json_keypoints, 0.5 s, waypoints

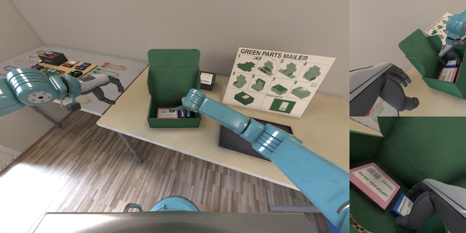R 574 -56 821, 0 0 -100, 100 1 0, 51, tips 15 13 124, 21 79 126, 4 79 125. L 522 240 993, 26 -24 -93, -83 44 -35, 42, tips 15 -19 124, 21 -75 125, 4 -75 125. Base. Head 0 52. Camera 158 0 1318, 62 0 -79, 0 -100 0
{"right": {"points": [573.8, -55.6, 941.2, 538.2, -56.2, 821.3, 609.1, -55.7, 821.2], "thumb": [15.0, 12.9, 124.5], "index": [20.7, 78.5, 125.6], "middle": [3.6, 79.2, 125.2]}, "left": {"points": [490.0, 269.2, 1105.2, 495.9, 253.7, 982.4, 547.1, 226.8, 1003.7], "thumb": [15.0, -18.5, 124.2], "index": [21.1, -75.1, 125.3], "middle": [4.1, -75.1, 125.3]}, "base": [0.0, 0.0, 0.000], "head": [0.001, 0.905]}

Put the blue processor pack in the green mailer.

{"right": {"points": [574.1, -55.5, 939.9, 533.9, -56.0, 820.0, 613.9, -55.4, 819.9], "thumb": [14.9, 7.4, 124.6], "index": [20.7, 84.2, 125.7], "middle": [3.6, 84.2, 125.3]}, "left": {"points": [489.8, 269.4, 1105.4, 495.7, 253.8, 982.6, 546.9, 227.0, 1003.9], "thumb": [15.1, -18.4, 124.2], "index": [21.1, -74.7, 125.3], "middle": [4.1, -75.3, 125.3]}, "base": [0.0, 0.1, 0.000]}
